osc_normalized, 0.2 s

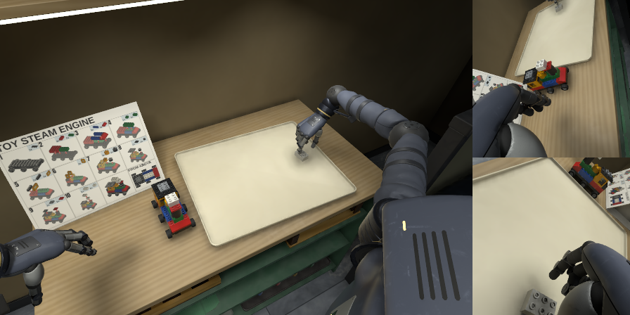R 338 -660 64, 0 0 -100, 52 86 1, 33, tips 15 14 124, 15 80 125, 6 44 74, -10 40 66, -22 39 60. L 614 131 254, 0 0 -100, 8 100 0, 96, tips 15 12 123, 21 -106 124, 4 -106 125, -13 -107 122, -28 -104 102. Base. Camera 216 192 818, 32 -63 -71, -89 -46 2

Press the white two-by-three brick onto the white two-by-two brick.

[-0.005, 0.003, 0.000, -0.001, 0.003, 0.054, 0.30, 0.000, 0.000, 0.000, 0.000, 0.000, 0.000, 0.000, 0.000, 0.000, 0.000, 0.000, 0.000, 0.000, 0.000, 0.000, 0.000, 0.000, 0.000, 0.000, 0.000, 0.000, -1.00, 0.000, 0.000, 0.000, 0.000, 0.000, 0.000, 0.000, 0.000, 0.000, 0.000, 0.000, 0.000, 0.000, 0.000, 0.000, 0.000, 0.000, 0.000]
